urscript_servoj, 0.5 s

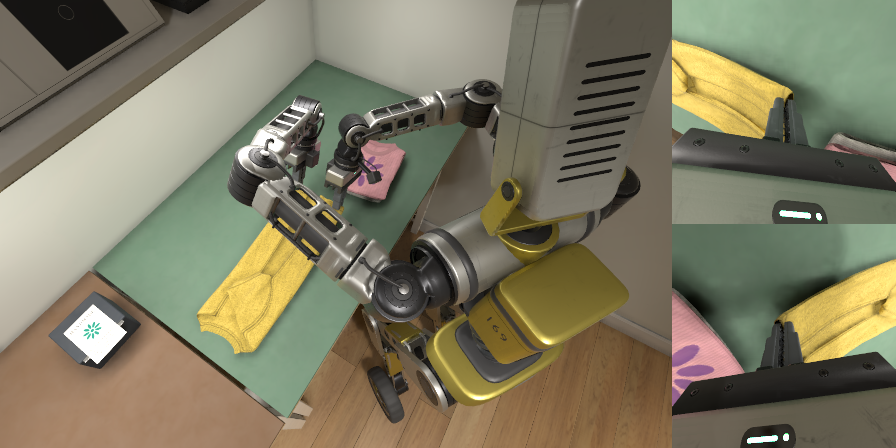R joints 89 -4 -94 75 -75 71 -136, 378 162 851, -19 30 -93, -50 79 36, 3. L joints 106 27 -122 79 -75 90 77, 486 232 852, -19 30 -93, 50 -79 -36, 4. Torso joints 320. Base. Camera -78 375 1595, 47 -21 -86, -44 -90 -2
servoj([1.5522, -0.0738, -1.6399, 1.3146, -1.3162, 1.2356, -2.3684]) # right
rq_move(247) # right
servoj([1.8560, 0.4742, -2.1323, 1.3732, -1.3088, 1.5733, 1.3475]) # left
rq_move(246) # left
set_torso([0.320])
set_base([0.000, 0.000, 0.0000])

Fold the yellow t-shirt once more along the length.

servoj([1.5979, -0.0187, -1.6037, 1.3339, -1.2816, 1.2979, -2.3972]) # right
rq_move(248) # right
servoj([1.8744, 0.4110, -2.0933, 1.2866, -1.2679, 1.6271, 1.3236]) # left
rq_move(240) # left
set_base([0.000, 0.000, -0.0001])
